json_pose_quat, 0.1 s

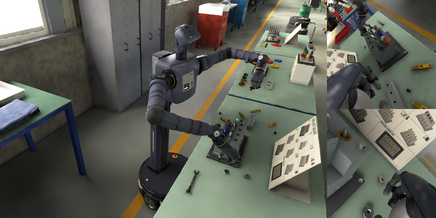R 572 -230 921, 0 0 -100, 90 43 0, 25, tips 17 19 106, 16 75 108, 6 43 75, -10 40 66, -21 39 60. L 420 369 1088, 0 0 -100, -21 98 0, 11, tips 18 -29 106, 17 -66 108, 7 -44 74, -9 -41 66, -21 -39 59. Base. Camera 883 -1178 1823, -54 66 -53, 76 65 3
{"right": {"position": [0.572, -0.230, 0.921], "rotation": [0.001, -0.535, -0.845, 0.002], "gripper": 0.025, "thumb": [0.017, 0.019, 0.106], "index": [0.016, 0.075, 0.108], "middle": [0.006, 0.043, 0.075], "ring": [-0.010, 0.040, 0.066], "little": [-0.021, 0.039, 0.060]}, "left": {"position": [0.420, 0.369, 1.088], "rotation": [0.002, 0.104, -0.995, 0.001], "gripper": 0.011, "thumb": [0.018, -0.029, 0.106], "index": [0.017, -0.066, 0.108], "middle": [0.007, -0.044, 0.074], "ring": [-0.009, -0.041, 0.066], "little": [-0.021, -0.039, 0.059]}, "base": [0.000, 0.000, 0.000]}

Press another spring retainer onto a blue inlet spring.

{"right": {"position": [0.577, -0.234, 0.887], "rotation": [0.000, -0.517, -0.856, -0.002]}, "left": {"position": [0.420, 0.370, 1.088], "ring": [-0.010, -0.040, 0.065]}}
